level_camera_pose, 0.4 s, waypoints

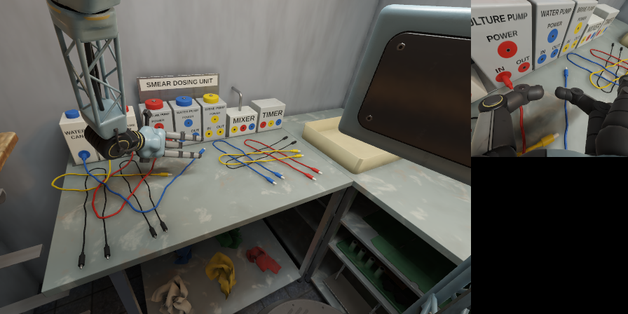R -214 442 707, 32 52 79, 95 -13 -29, 18, tips 0 -22 158, 30 124 157, 0 20 160, -30 122 160. Camera 1332, 4 56 83, 100 -7 0
R446610427532552579595487471018t500500500i500500500m500500500r500500500

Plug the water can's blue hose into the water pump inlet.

R467620437535575556591487461018m500501500r500504496
